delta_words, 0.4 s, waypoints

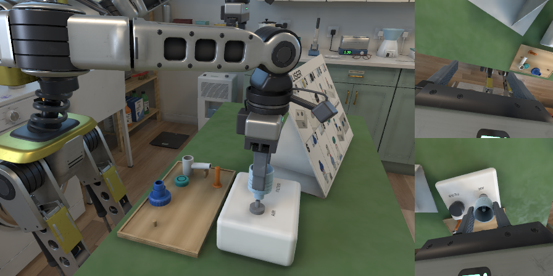R 94 276 433, 0 100 0, -31 0 -95, 41. L 84 133 887, 0 100 0, -31 0 -95, 110. Camera 1251, 0 43 90, 100 -1 0

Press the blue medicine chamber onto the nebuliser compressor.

R down 10 tipaway 0 close 10 L right 1 down 1 near 1
